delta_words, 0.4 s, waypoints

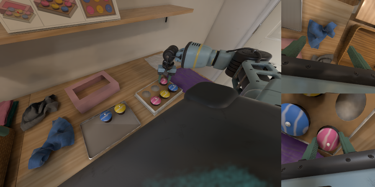R 169 467 511, 0 100 0, -100 0 9, 53. L -417 255 48, 0 100 0, -81 0 -58, 110. Base. Head -35 50. Camera 511, 0 77 64, 100 0 0

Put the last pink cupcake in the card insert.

R up 2 tipaway 0 close 1 L right 0 B500500500
